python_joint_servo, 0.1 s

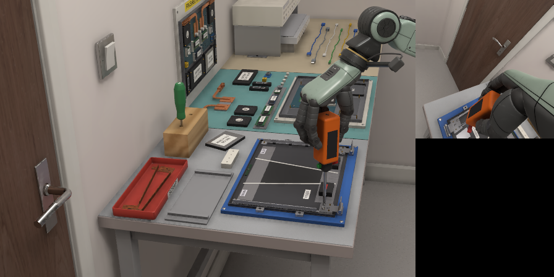R joints 0 -10 127 5 -80 -6, 484 38 173, -1 2 -100, 99 13 0, 35, tips 15 28 148, 31 80 150, 10 84 150, -13 52 67. Torso joints 839. Base. Camera 883 1238 753, -11 -90 -42, -99 14 -5
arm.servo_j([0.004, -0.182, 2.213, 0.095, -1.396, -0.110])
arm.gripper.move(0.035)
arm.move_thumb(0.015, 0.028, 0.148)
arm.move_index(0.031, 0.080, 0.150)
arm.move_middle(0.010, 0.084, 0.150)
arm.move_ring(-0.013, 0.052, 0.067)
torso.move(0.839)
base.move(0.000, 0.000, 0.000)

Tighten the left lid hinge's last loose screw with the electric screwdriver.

arm.servo_j([-0.008, -0.183, 2.231, 0.072, -1.408, -0.080])
arm.gripper.move(0.020)
arm.move_thumb(0.034, 0.076, 0.128)
arm.move_index(0.028, 0.059, 0.142)
arm.move_middle(0.007, 0.058, 0.139)
arm.move_ring(-0.013, 0.051, 0.067)
